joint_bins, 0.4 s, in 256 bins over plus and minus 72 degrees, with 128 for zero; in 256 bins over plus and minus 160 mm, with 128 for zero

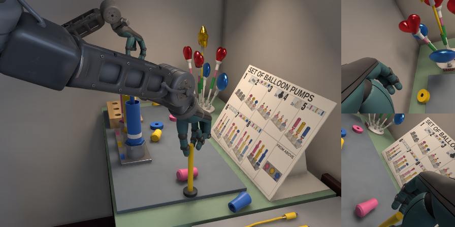R joints 32 60 -62 94 68 -32 -11, 506 -287 915, 0 0 -100, 78 63 0, 27, tips 14 26 124, 24 67 125, 6 68 125, -10 41 66. L joints -3 13 2 118 -8 -86 36, 477 351 1014, 0 -1 -100, -81 -58 1, 56, tips 15 -11 125, 23 -82 126, 6 -83 125, -10 -40 66. Torso joints 532. Base. Camera 280 -912 1285, 25 89 -38, 96 -27 -1

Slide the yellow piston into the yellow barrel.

128 128 128 128 128 128 128 46 129 132 128 128 124 128 128 124 128 128 128 128 128 128 128 128 128 128 128 151 128 128 128 128 128 128 128 128 128 128 128 128 128 128 128 128
